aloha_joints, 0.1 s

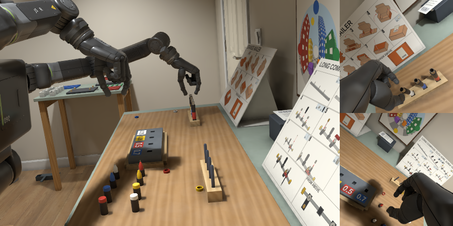R joints 131 47 -94 121 86 -86 74, 434 -149 231, 0 0 -100, 100 0 0, 13, tips 15 27 125, 15 66 125, 6 44 74, -10 40 66, -21 39 60. L joints 95 49 -75 78 69 -71 29, 642 319 122, -1 0 -100, -100 0 1, 13, tips 15 -27 125, 15 -67 126, 6 -44 74, -10 -40 66, -21 -39 60. Torso joints 231. Base. Camera 581 -996 371, -2 97 -24, 100 0 -10
[1.650, 0.852, -1.303, 1.360, 1.199, -1.246, 0.511, 0.14, 0.015, -0.027, 0.125, 0.015, -0.067, 0.126, 0.006, -0.044, 0.074, -0.010, -0.040, 0.066, -0.021, -0.039, 0.060, 2.281, 0.821, -1.633, 2.112, 1.505, -1.507, 1.294, 0.14, 0.015, 0.027, 0.125, 0.015, 0.066, 0.125, 0.006, 0.044, 0.074, -0.010, 0.040, 0.066, -0.021, 0.039, 0.060, 0.231, 0.000, 0.000, 0.000]

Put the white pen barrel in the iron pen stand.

[1.648, 0.850, -1.302, 1.357, 1.194, -1.239, 0.509, 0.14, 0.015, -0.026, 0.124, 0.015, -0.066, 0.126, 0.006, -0.043, 0.075, -0.011, -0.040, 0.066, -0.021, -0.039, 0.060, 2.282, 0.822, -1.633, 2.113, 1.506, -1.507, 1.294, 0.13, 0.015, 0.028, 0.124, 0.015, 0.066, 0.125, 0.006, 0.044, 0.074, -0.011, 0.040, 0.066, -0.021, 0.039, 0.060, 0.231, 0.000, 0.000, 0.000]
